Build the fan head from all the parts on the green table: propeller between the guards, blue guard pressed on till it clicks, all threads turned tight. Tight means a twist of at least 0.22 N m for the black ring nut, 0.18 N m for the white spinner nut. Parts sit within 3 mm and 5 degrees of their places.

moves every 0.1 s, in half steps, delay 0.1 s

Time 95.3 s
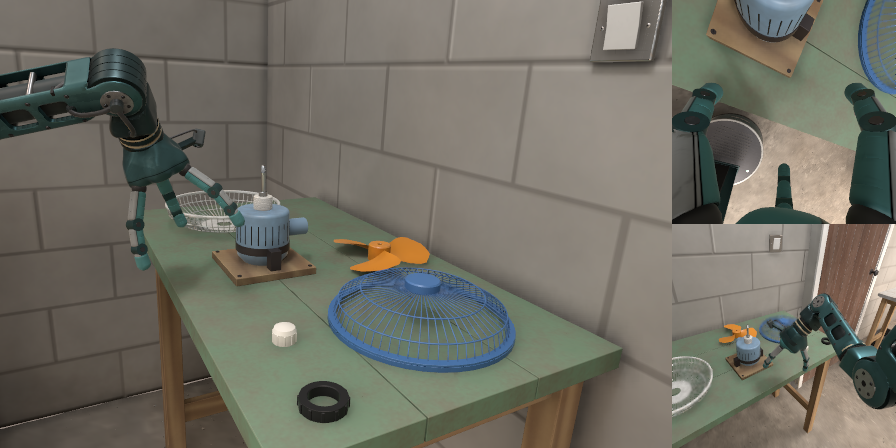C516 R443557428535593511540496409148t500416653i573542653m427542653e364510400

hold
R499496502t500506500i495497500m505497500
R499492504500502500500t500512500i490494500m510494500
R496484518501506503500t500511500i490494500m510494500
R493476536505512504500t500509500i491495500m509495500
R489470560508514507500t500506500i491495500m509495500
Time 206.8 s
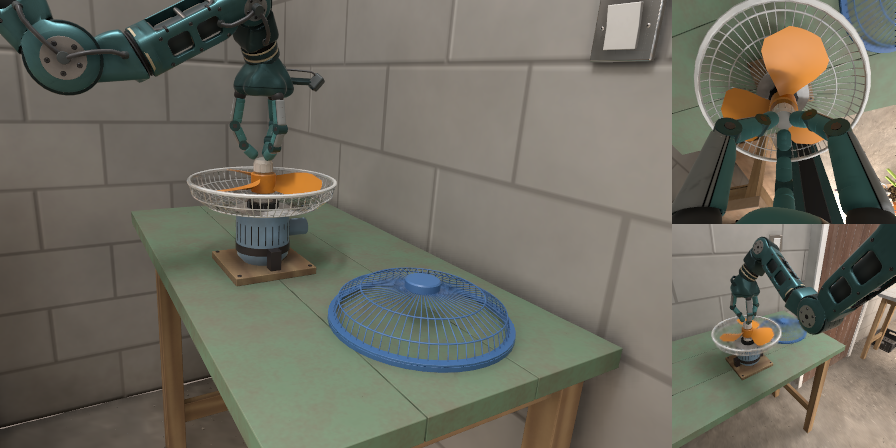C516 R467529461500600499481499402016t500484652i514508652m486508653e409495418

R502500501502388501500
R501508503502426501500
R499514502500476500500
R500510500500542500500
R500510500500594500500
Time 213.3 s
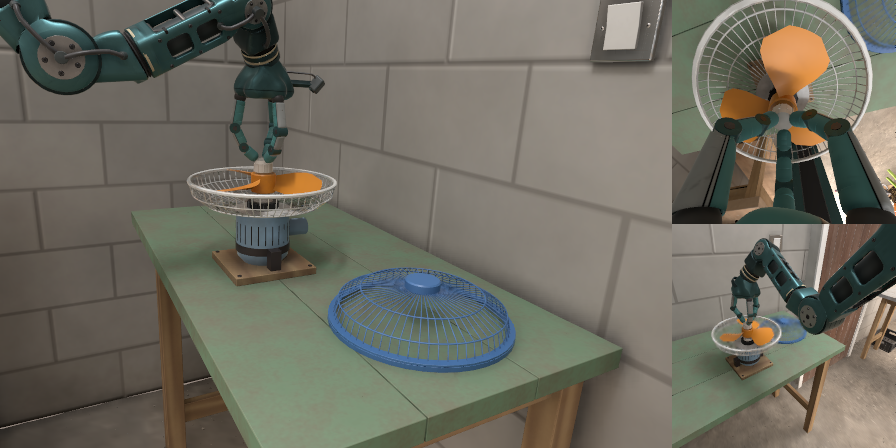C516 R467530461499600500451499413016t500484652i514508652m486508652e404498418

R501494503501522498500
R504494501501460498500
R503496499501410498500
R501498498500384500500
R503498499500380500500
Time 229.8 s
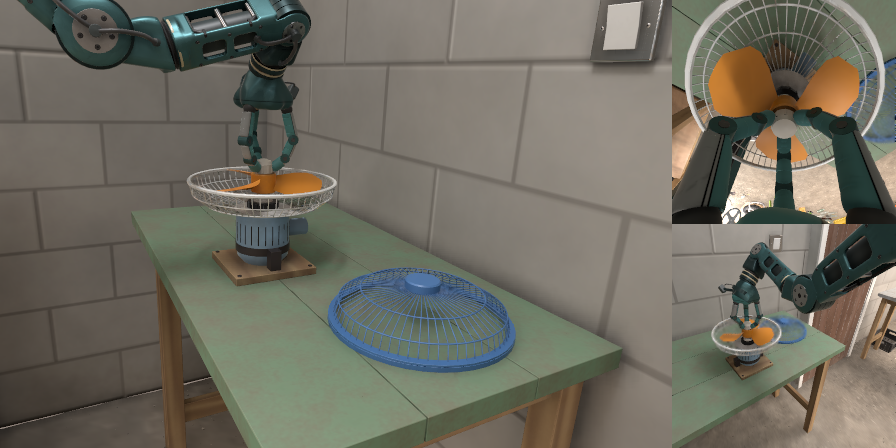C516 R467534462500600500553500415025t500480652i518511652m483510652e417487420

R501498503501552498500t500525486
R501498503500552500500
R501498503500550500500
R501498503501550498500
R502498501501550498500t500528483i466480474m535479472
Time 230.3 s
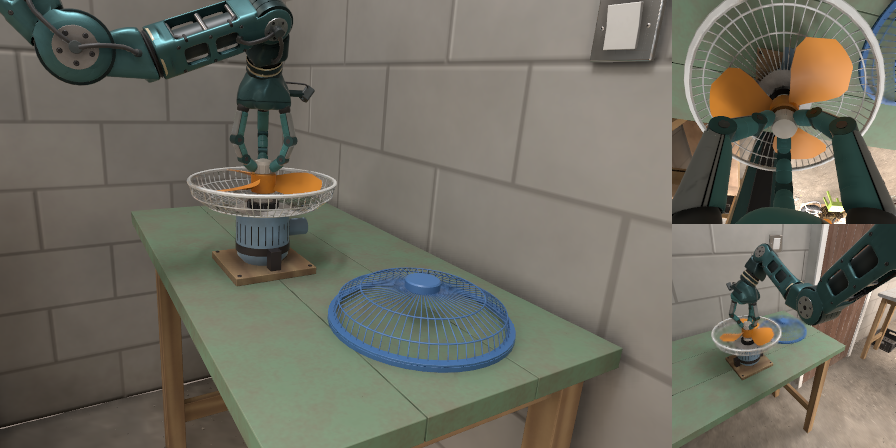C516 R467534462500600500507500400025t500480652i518511652m483510652e410494417

R502498501501550498500t500531480i463479469m538478467
R502498501500550500500t500531481i464479471m538478469
R502498501500540500500t500527484i467481475m534480473
Rt500524487i470483479m531481478
R502496501501504498500t500526485i468481476m533480475
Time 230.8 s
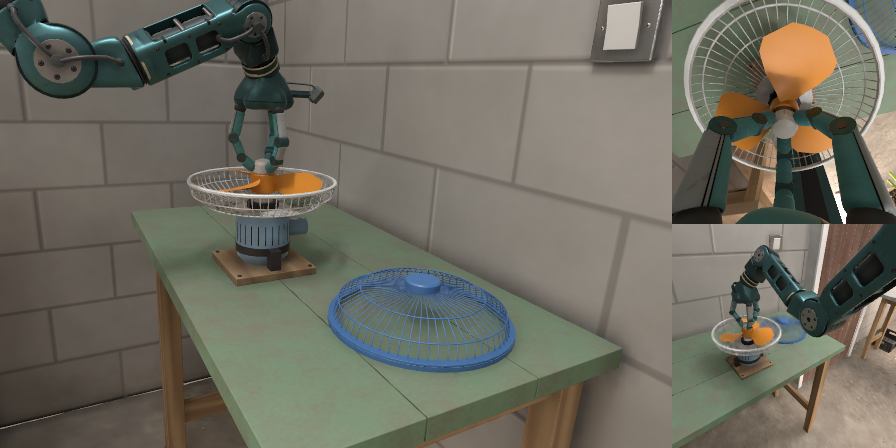C516 R467534462499600500468500405024t500480651i518510652m483510652e406497417

Rt500529482i465479472m537478470
Rt500533479i462478467m540477465
R502498501500496500500t500518491i478487487m523486486
R502498501500494500500t500499500i500500501m500500501
R502498501500488500500i501500500m499500500
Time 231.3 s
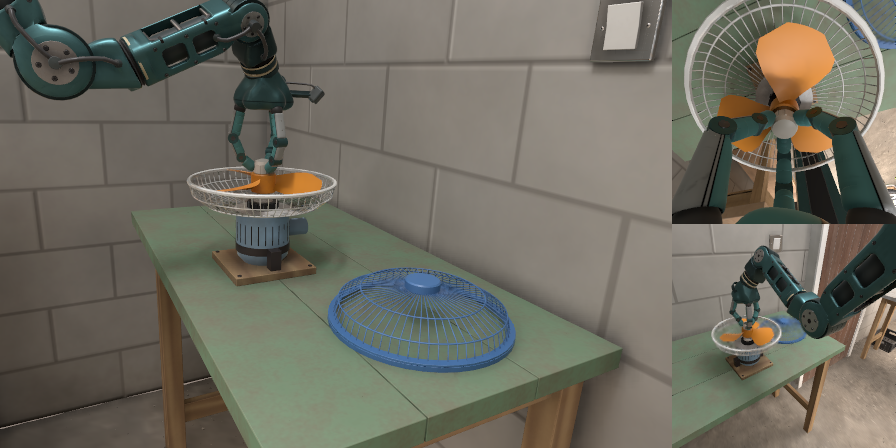C516 R467534462500600500467500406025t500480651i518511652m482510652e406497417

R502498501500480500500t500498500i501501500m499501500
R501500498498456499500t500498500i501501499m499500499
R501500498498422499500t500498500i502501499m499501499
R501500498500398500500t500493500i506503500m494504499
R501500498502390501500m493504499
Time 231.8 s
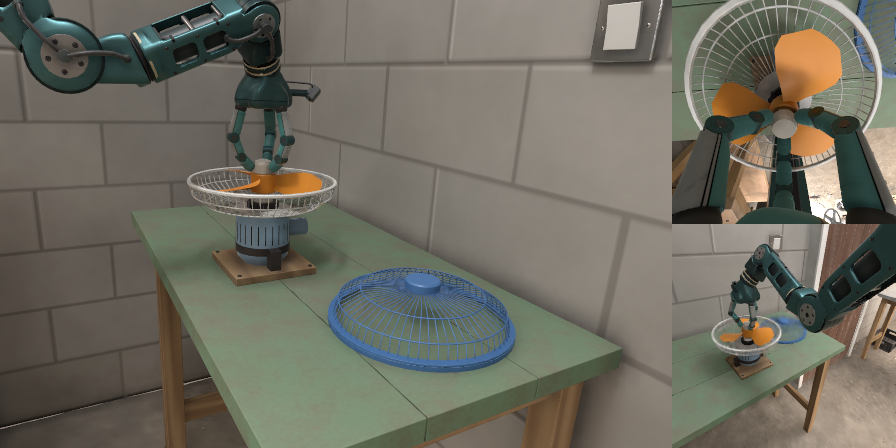C516 R468534462500600499509499400032t500476652i521512652m479512652e412492418

R500500500502414501500m495503500
R499500502502458501500
R497500501500488500500
hold
Rm501500500
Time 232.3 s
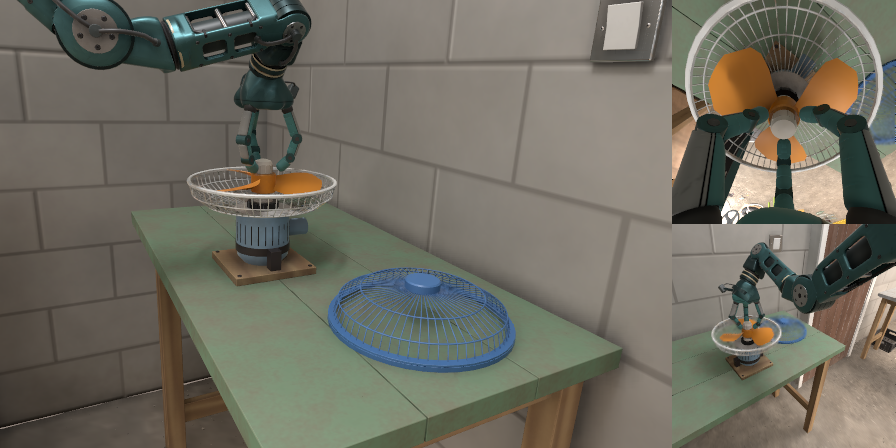C516 R467534462500600501556500417044t500470652i526515652m473515652e417487420

hold
Rt500501500i498499500m502499500
Rt500504500i496498500m504498500
hold
Ri496498500m504498500
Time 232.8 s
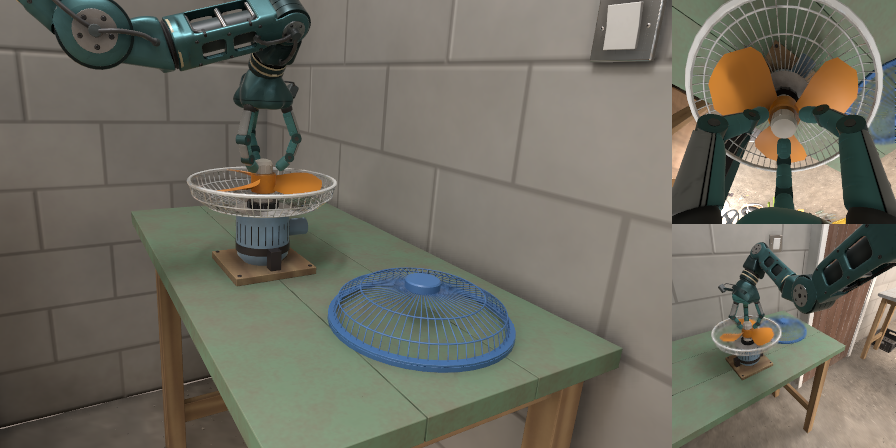C516 R467534462500600501555500417041t500471652i525514652m475515652e417487420

Rt500503500i496498500m504498500
Rt500503500i496498500m504498500
Rt500503500i496498500m504498500
Rt500503501i499500500m504498500
Rt500499501m501500500
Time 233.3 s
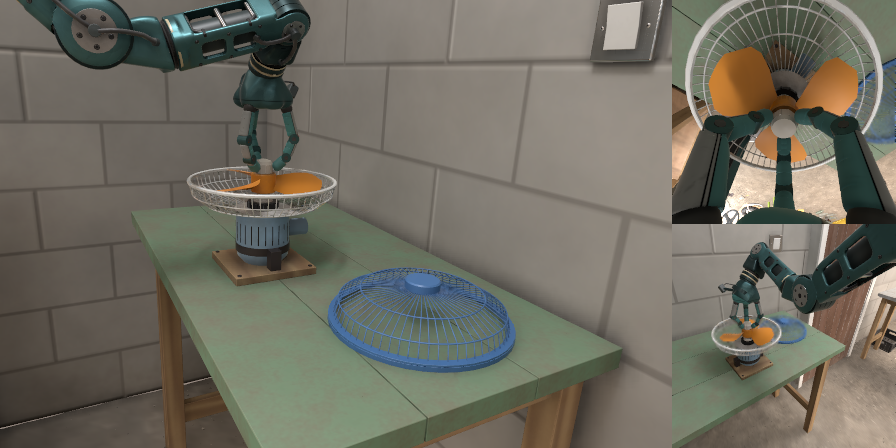C516 R467534462500600500555500417030t500477653i520512653m480511653e417487420

Rt500512495i482490491m517490491
Rt500525486i467481477m531482478
Rt500525486m531482478
R500498500500506500500
R500498500500536500500
R500498500500570500500
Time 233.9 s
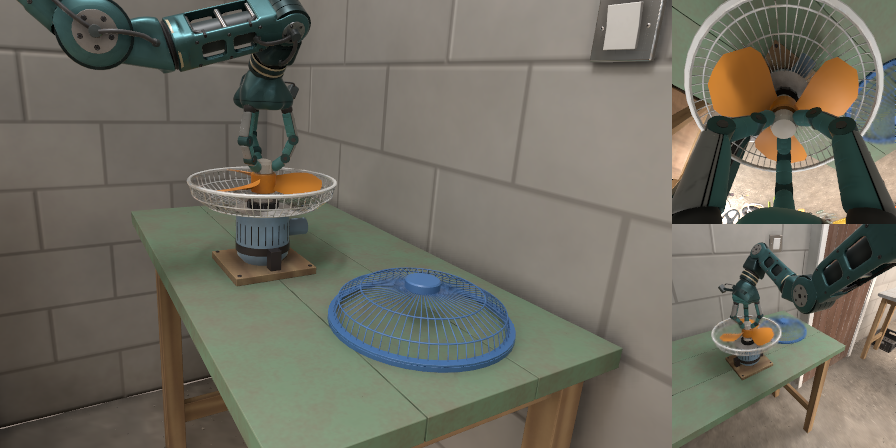C516 R467534462500600500554500416025t500479651i518510652m482510651e417487420

R500498500500588500500
R499498502500592500500
R499498502500592500500
R502498501500586500500t500525486i468481476m532482477
R502498501501572498500t500528483i464479472m535480472
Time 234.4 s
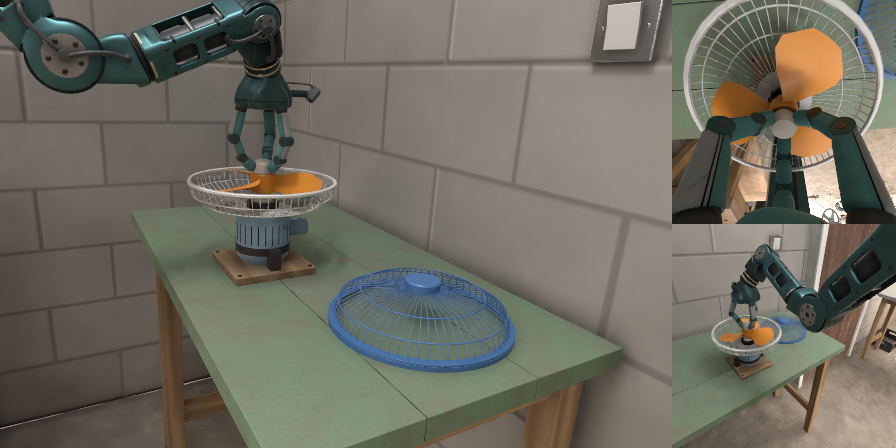C516 R467534462500600500476500403025t500479651i518510652m482510651e406497417

R502498501501558498500t500529482i463479470m537479470
R502498501500548500500t500532479i460477465m540477465
R502498501500544500500
R502496501501528498500
hold
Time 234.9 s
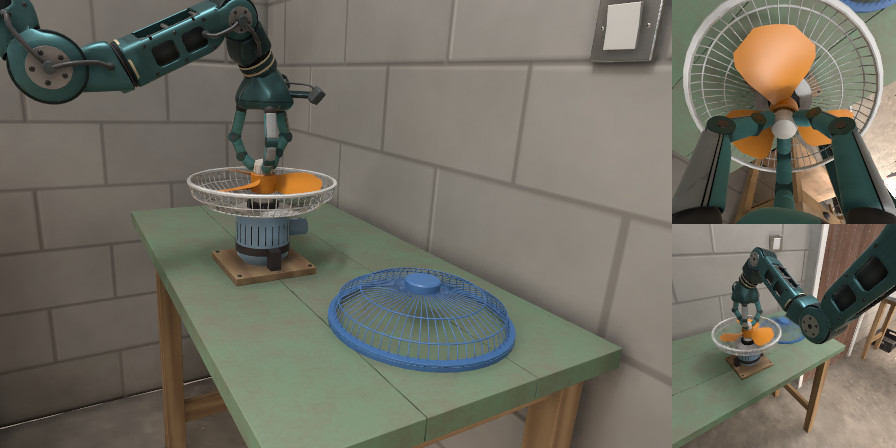C516 R467534462500600500433500426024t500480651i518510651m482510651e401499418

R502496501500500500500
hold
Rt500525486i468481476m532482476
R502496501500496500500t500509496i488493494m512493494
R502496501500490500500t500499500i500500501m500500501
